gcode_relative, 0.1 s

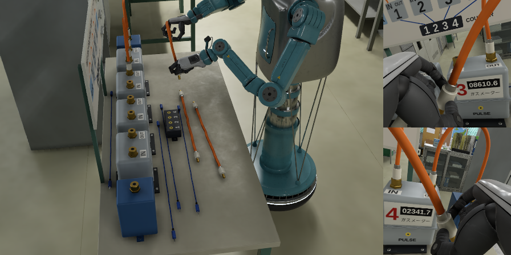R 536 -193 230, 42 37 -83, 86 -44 25, 8, tips 18 31 107, 18 62 108, 7 45 63. L 536 109 228, 44 -36 -82, -86 -43 -28, 7, tips 18 -31 107, 20 -62 107, 6 -45 63. Base. Camera 677 1658 1204, -10 -77 -63, -99 13 -1

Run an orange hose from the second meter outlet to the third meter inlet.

T1 G91 G1 X13.1 Y17.0 Z5.3 A3.2 B-0.8 C-1.3 S0.0
T2 G91 G1 X11.7 Y-2.4 Z5.7 A-3.9 B0.3 C1.9 S0.0
